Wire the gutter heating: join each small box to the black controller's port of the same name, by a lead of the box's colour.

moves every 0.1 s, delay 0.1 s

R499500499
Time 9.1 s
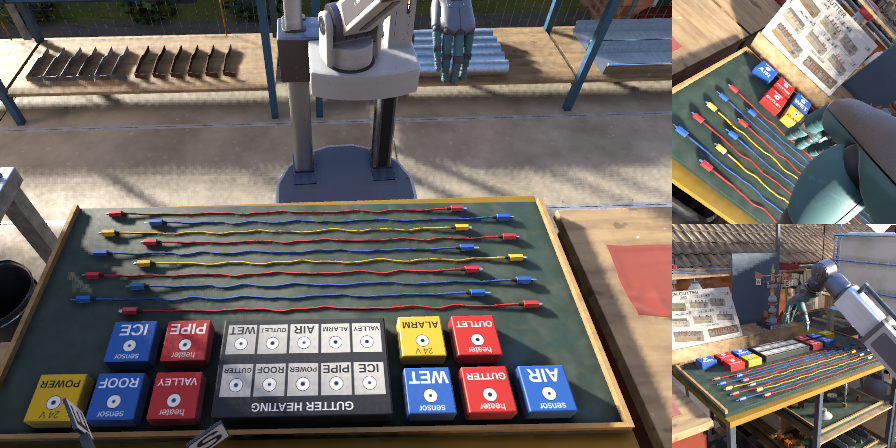C550 R556628461500600500507500400093t515490622i521603619m504605623r487605619l472601598e543593505

Rm500499500
Ri498500500m500485501r500493502l500498501
Ri496500500m500461494r500464501l501481507
Ri495500500m501442477r501442485l504457503
Rm502449466r503439464l509440482
Rm502470471r504462462l509452467
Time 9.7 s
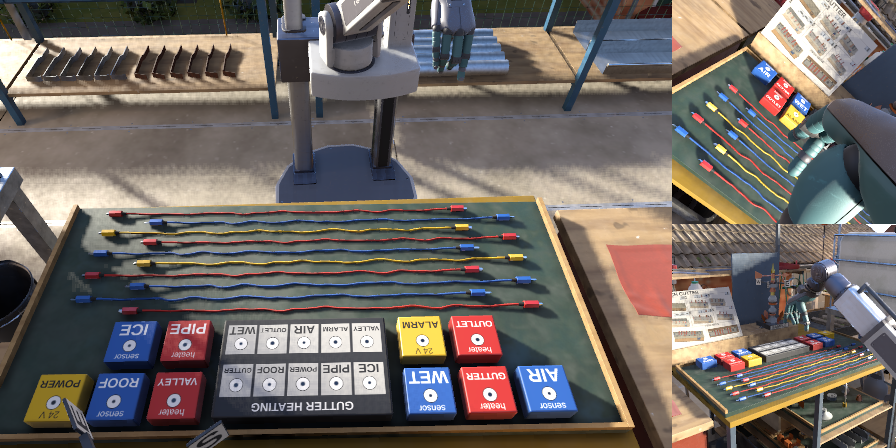C550 R556628461500600500507500400070t515490622i517603619m505547604r488548607l475558602e543593505

Rr503484472l507474470
Rm501497493
Rl502498495
R499497499r500499498l501500498
R499490499r500500498e500490500
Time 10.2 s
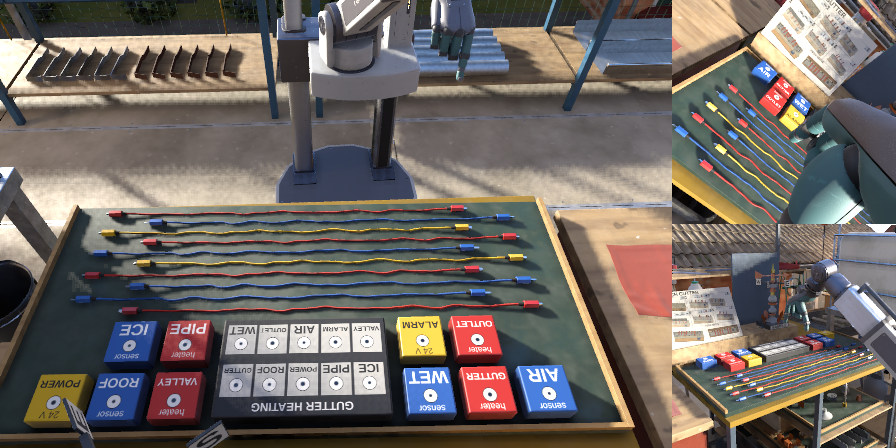C550 R556628461500600500507500400065t515490622i516603619m506536587r491532580l482532572e543593505

R499483499e500483500
R499479499e500479500
R499480499e500480500
R498485499e499484499
hold
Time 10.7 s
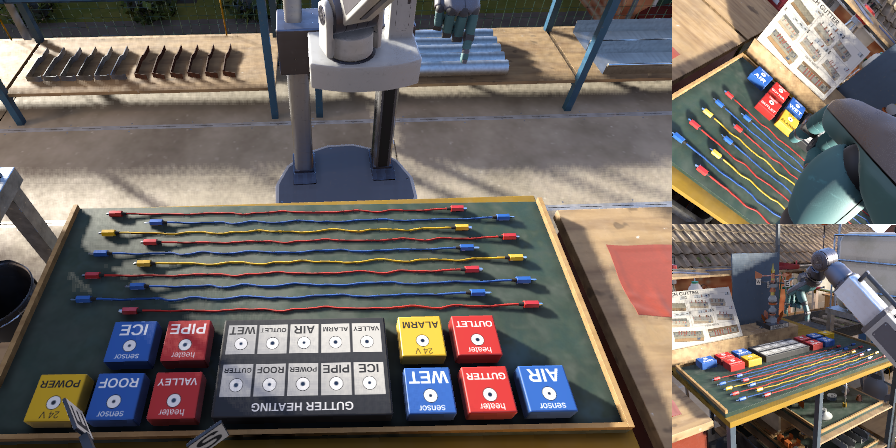C550 R556618461500600500507500400065t515490622i516603619m507536587r491532578l482533571e543583505

hold
hold
hold
hold
hold
B506498500
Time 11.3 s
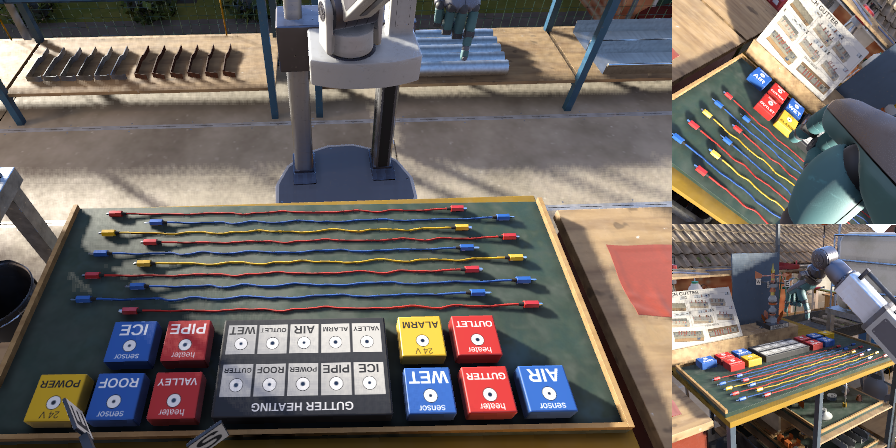C550 R556617461500600500507500400065t515490622i516603619m507536587r491532578l482533571e543583506

B516496500
B528493500
R499501495 B538490500
R499500497 B547488499
B554487499
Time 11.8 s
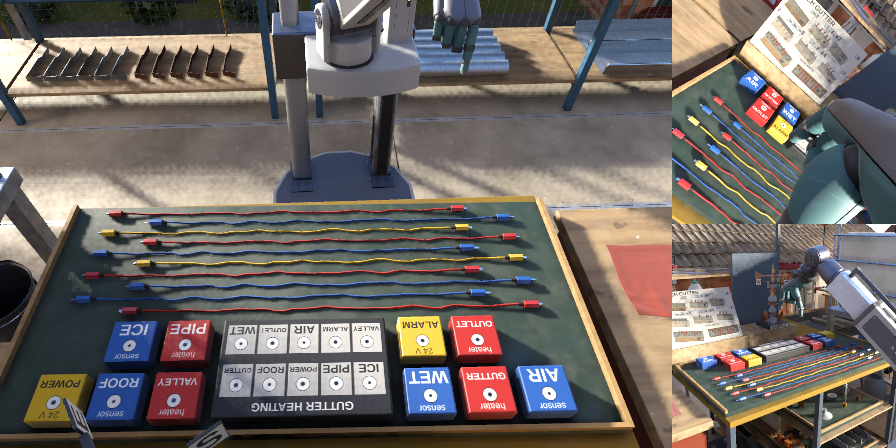C550 R553617444500600500507500400065t515490622i516603619m507536587r491532578l482533571e540583488

B558486500
B561484500
B562484499
B561485499
B556486500
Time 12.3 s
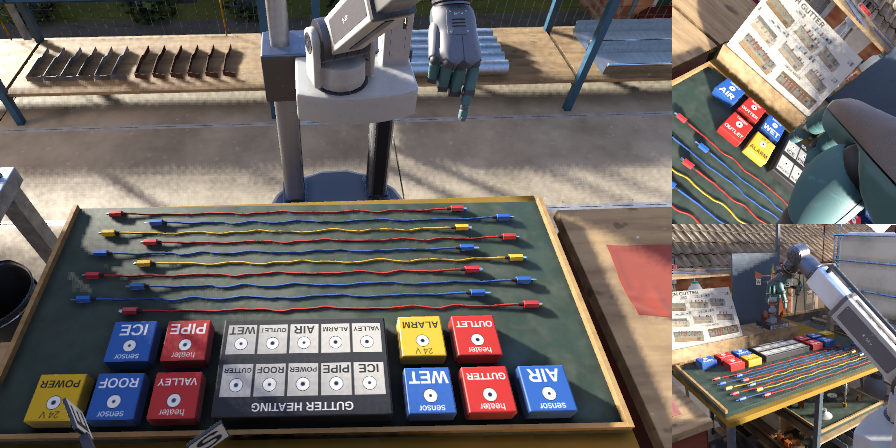C550 R547617410500600500507501400065t515490622i516603619m507536587r491532578l482533571e534583455

B551487500
B543489499
B533492499
B522494500
B511497500
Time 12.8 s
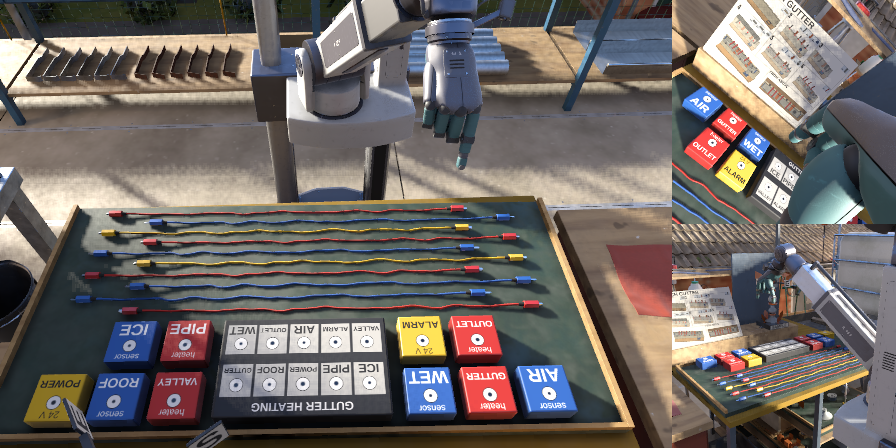C550 R543618388500600501507501400065t515490622i516603619m507536587r491532578l482533571e530583433

hold
hold
hold
hold
R503499497500495502500t500501500
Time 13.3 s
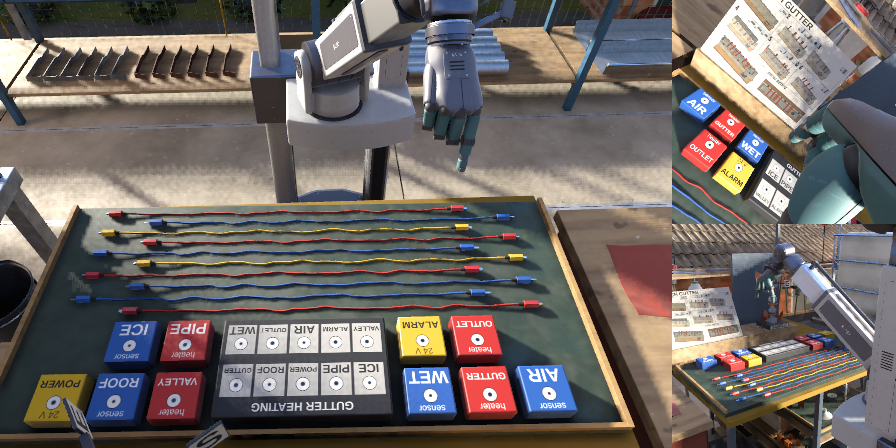C550 R542617388500600500507500400065t515490622i516603619m507536587r491532578l482533571e530583432

R508499496500489504500t500504500i499496501
R512507495499484506500t500508500i499493502
R514516495499480507500t500510500i500491503
R516522495498477507500t500511500i500492502
R518525495497476507500t500511500i500492502
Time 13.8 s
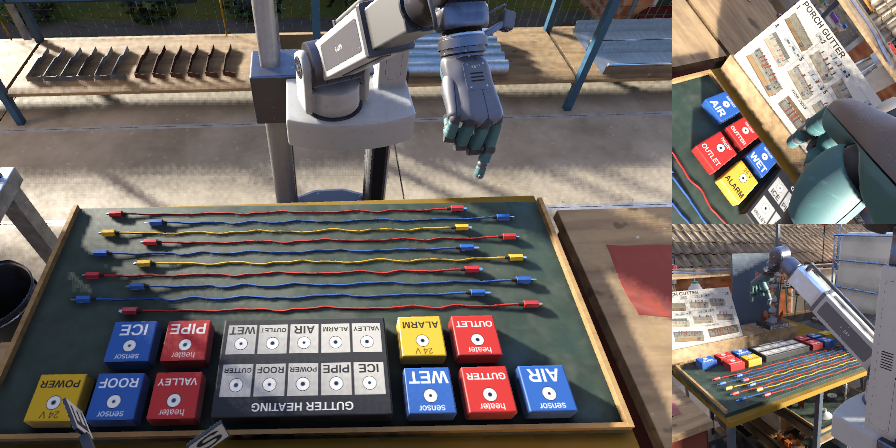C550 R549623386488599496538501408050t515501622i515594621m507536587r491532578l482533571e533587430

R518526495496475508500t500511500i500491502
R518526495495474508500t500510500i500490501
R517526495495475507500t500507500i500490501
R517526495494475506500t500505500i500490500
R517525495493474505500t500504500i500489500
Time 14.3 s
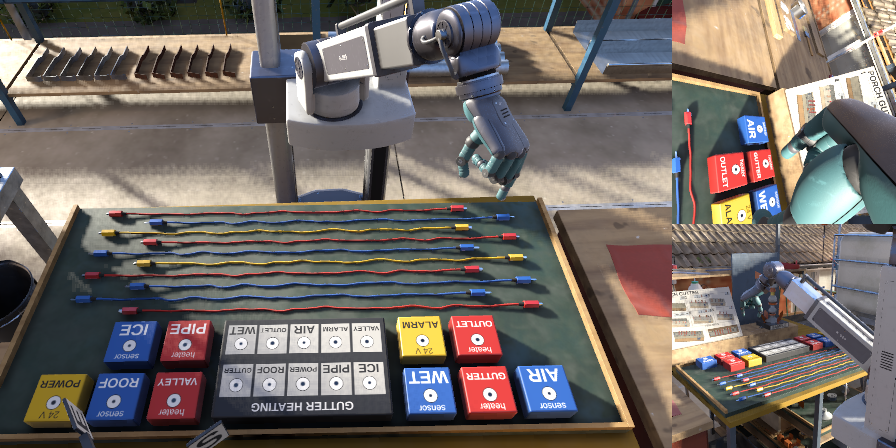C550 R559637383480596479577502436029t515514622i515579623m507536587r491532578l482533571e537600428

R517526495493474505500t500504500i500490500
R516526496492475504500t500506500i500490500
R516526496492475503500t500507500i500495500
R515526495492475503500t500507500i500496500
R515526495491474502500t500508500
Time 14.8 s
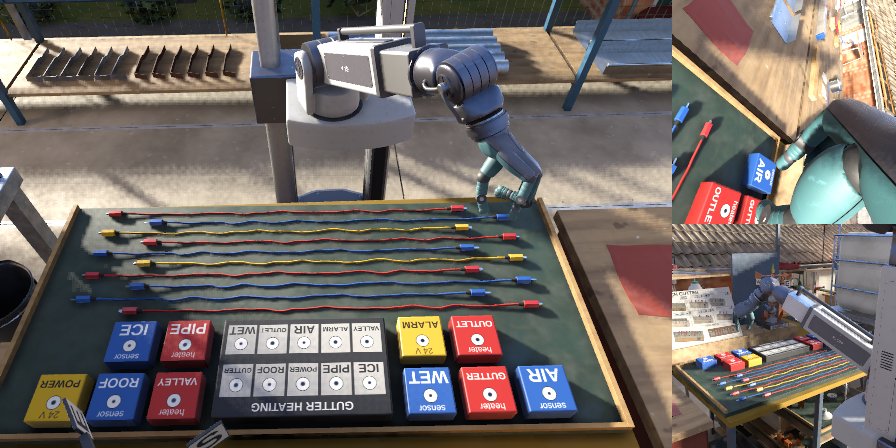C550 R570651380488589457598503479014t515523622i515567623m507536587r491532578l482533571e538614425

R514526495491474501500t500504500
R514526495491474500500t500501500i500499500
R514526495491474499500t500505498i500494499m500500499r500499498l501500499
R513526494491475498500t500502500i499500500m499500500r500500499l501500500
R513527494491475498500i500502500
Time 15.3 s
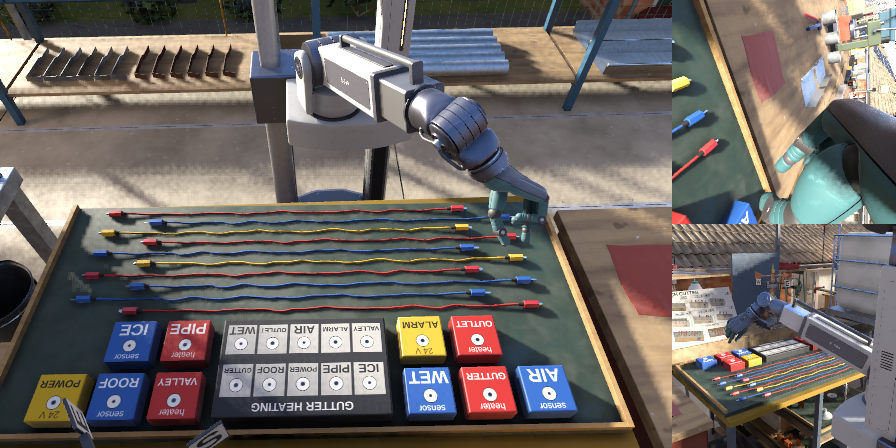C550 R579666378514580441596504527005t515529621i516563622m506536586r492531578l482532570e537629418

R513527494492474497500m500500501
R513526493492474496500i500501500
R513526492492474495500
R514527492493474495500
R513527492494475495500
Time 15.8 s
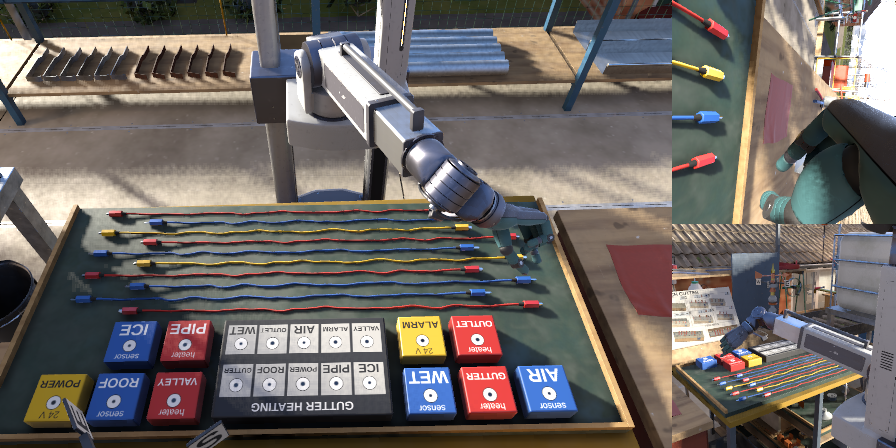C550 R589680375548568445572504569008t515529622i515566623m506536587r492532578l482532571e537645404

R511527493495479495500
R509526494496483495500
R505523496498489497500
R502518498499494499500
R500510499
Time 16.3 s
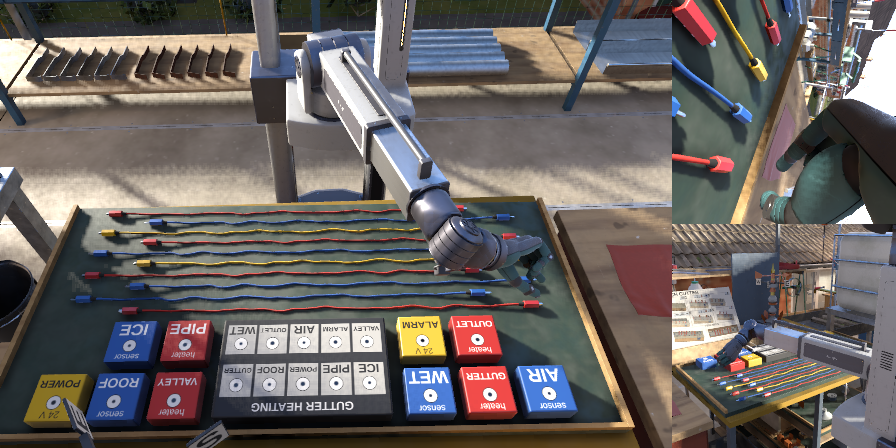C550 R594693373567561457551505586008t515529622i515566623m506536587r492532578l482532571e540659392

hold
R499500499500500500500
hold
R499502499
R499511498500499500500
R498521496500497500500
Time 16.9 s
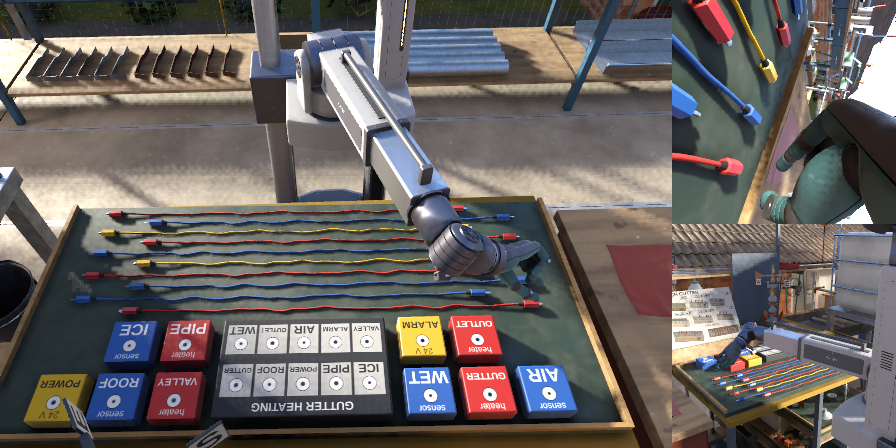C550 R594696372567561458549505587008t515529622i515566623m506536587r492532578l482532571e540661391

R498522496
R499518497501498499500
R499513499
R499510499
R499507500
